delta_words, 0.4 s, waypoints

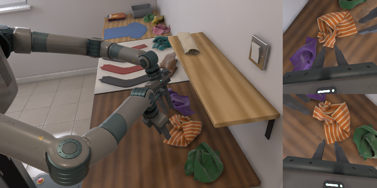R 21 714 724, 27 94 21, 62 0 -79, 36. L 54 702 882, 28 93 -25, -64 -1 -77, 36. Base. Camera 1528, -6 56 82, 99 11 0

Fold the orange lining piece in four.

R right 12 down 9 away 11 tipnear 2 cw 6 tipleft 2 L right 16 down 16 near 18 tipaway 1 ccw 2 tipleft 1 B500500500
